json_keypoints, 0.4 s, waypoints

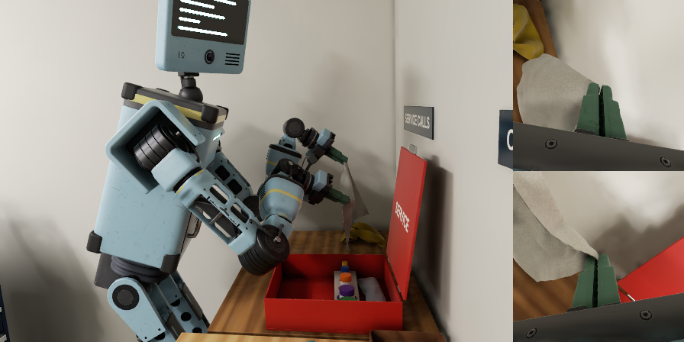R 519 23 990, 87 14 -47, 43 -66 62, 2. L 557 214 1086, 81 2 -59, 51 -52 69, 2. Base. Camera 285 -1179 1285, -2 99 -16, 100 1 -6
{"right": {"points": [414.1, 6.1, 1046.1, 514.3, 29.9, 983.4, 523.7, 15.6, 996.9]}, "left": {"points": [459.8, 212.1, 1156.1, 562.7, 208.2, 1093.4, 551.3, 219.8, 1077.9]}, "base": [0.0, 0.0, 0.000]}

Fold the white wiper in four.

{"right": {"points": [395.0, -4.6, 1084.6, 488.3, 18.6, 1012.0, 499.4, 10.1, 1026.3]}, "left": {"points": [440.8, 234.3, 1131.4, 541.9, 222.9, 1066.6, 528.3, 229.8, 1048.5]}, "base": [0.0, -0.1, 0.000]}
